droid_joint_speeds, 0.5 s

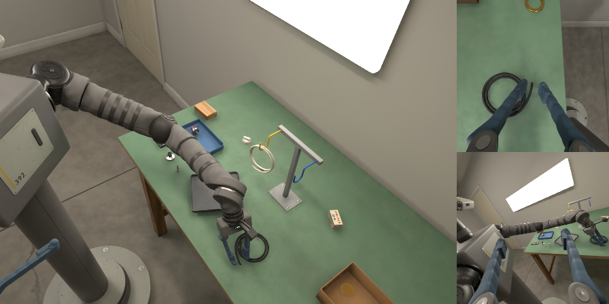R joints 28 28 38 135 -94 120 -30, 305 -228 1259, 16 98 -7, 94 -17 -29, 124. L joints 64 11 -63 58 -143 85 -38, 704 17 837, 23 -29 -93, -79 -62 0, 26. Camera 750 -452 1850, -14 66 -74, 97 24 3

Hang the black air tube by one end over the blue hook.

[0.00, 0.00, 0.00, 0.00, 0.00, 0.00, 0.00, 0.00, -0.01, -0.03, 0.00, -0.06, 0.02, -0.03, -0.05, 0.88]
